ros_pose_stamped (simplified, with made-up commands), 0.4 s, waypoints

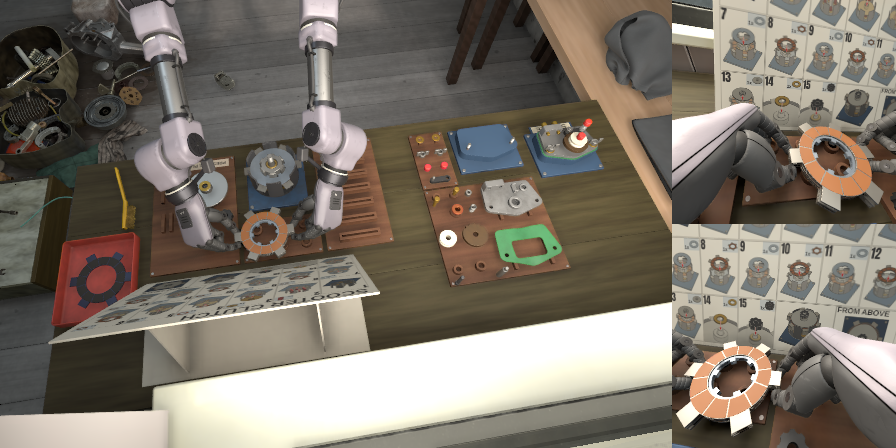R 502 -90 18, 4 52 -85, 98 -17 -6, 6, tips 14 30 124, 22 59 125, 5 44 67, -11 40 59, -27 37 54. L 500 47 17, 5 -67 -74, -98 -17 9, 6, tips 14 -31 124, 22 -59 125, 5 -43 67, -12 -40 58, -27 -38 53. Base. Camera 862 83 814, -41 6 -91, 15 99 0
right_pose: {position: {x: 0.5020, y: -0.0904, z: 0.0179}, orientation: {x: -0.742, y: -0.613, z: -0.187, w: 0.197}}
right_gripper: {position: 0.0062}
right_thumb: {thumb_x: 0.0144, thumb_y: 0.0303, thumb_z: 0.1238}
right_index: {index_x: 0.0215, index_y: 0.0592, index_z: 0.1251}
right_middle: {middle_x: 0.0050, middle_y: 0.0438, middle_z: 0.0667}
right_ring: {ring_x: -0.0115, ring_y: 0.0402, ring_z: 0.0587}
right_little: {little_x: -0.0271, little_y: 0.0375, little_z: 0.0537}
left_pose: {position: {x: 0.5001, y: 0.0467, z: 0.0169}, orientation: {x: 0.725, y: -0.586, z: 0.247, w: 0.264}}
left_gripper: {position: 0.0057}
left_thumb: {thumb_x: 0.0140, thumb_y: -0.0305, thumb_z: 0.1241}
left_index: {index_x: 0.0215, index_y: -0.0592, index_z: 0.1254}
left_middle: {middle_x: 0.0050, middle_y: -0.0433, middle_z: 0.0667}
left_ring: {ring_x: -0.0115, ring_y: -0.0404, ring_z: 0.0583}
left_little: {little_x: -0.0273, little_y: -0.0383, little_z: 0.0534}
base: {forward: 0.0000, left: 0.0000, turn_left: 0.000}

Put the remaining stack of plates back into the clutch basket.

right_pose: {position: {x: 0.5003, y: -0.0902, z: 0.0546}, orientation: {x: -0.738, y: -0.606, z: -0.198, w: 0.222}}
right_gripper: {position: 0.0000}
right_thumb: {thumb_x: 0.0171, thumb_y: 0.0459, thumb_z: 0.1191}
right_index: {index_x: 0.0206, index_y: 0.0446, index_z: 0.1197}
right_middle: {middle_x: 0.0050, middle_y: 0.0448, middle_z: 0.0629}
right_ring: {ring_x: -0.0116, ring_y: 0.0420, ring_z: 0.0562}
right_little: {little_x: -0.0271, little_y: 0.0385, little_z: 0.0517}
left_pose: {position: {x: 0.4990, y: 0.0479, z: 0.0527}, orientation: {x: 0.717, y: -0.575, z: 0.262, w: 0.295}}
left_gripper: {position: 0.0000}
left_thumb: {thumb_x: 0.0166, thumb_y: -0.0473, thumb_z: 0.1186}
left_index: {index_x: 0.0195, index_y: -0.0423, index_z: 0.1185}
left_middle: {middle_x: 0.0050, middle_y: -0.0433, middle_z: 0.0637}
left_ring: {ring_x: -0.0114, ring_y: -0.0412, ring_z: 0.0570}
left_little: {little_x: -0.0272, little_y: -0.0390, little_z: 0.0523}
base: {forward: 0.0000, left: 0.0001, turn_left: 0.000}
